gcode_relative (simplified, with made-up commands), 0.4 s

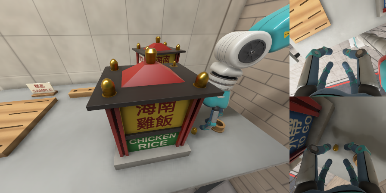R 359 -224 59, -2 10 -99, -21 -97 -9, 46, tips 0 -30 123, 29 0 124, 0 30 123, -30 0 123. L 268 357 315, -1 -1 -100, 38 -92 1, 38, tips 0 26 123, 26 0 123, 0 -26 123, -26 0 123. Base. Head -8 35. Camera 164 -12 309, 81 -11 -57, -14 -99 0

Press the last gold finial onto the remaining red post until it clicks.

T1 G91 G1 X0.0 Y0.0 Z0.0 A0.0 B0.0 C0.0 S46.6
T2 G91 G1 X-2.7 Y36.7 Z1.9 A0.3 B-0.1 C3.1 S38.0
